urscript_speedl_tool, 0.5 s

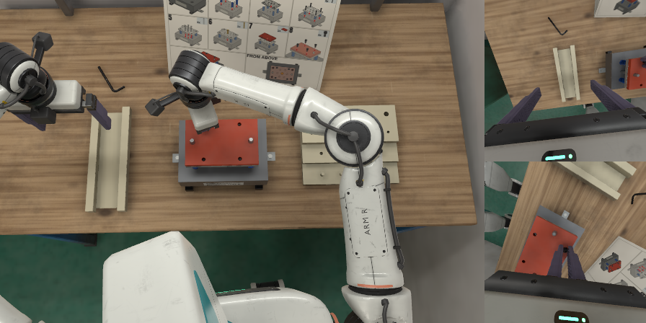R -86 945 334, 0 100 -1, -34 1 94, 12. L -353 866 304, 0 100 0, 100 0 2, 128. Base. Camera 1104, 1 97 25, 100 -1 0

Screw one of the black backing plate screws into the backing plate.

speedl(in_tool([0.001, -0.002, 0.000, -0.01, 0.00, 1.94]), a=5) # right
rq_move(237) # right
speedl(in_tool([0.000, 0.000, 0.000, 0.00, 0.00, 0.00]), a=5) # left
rq_move(0) # left
set_base([0.000, 0.000, 0.000])
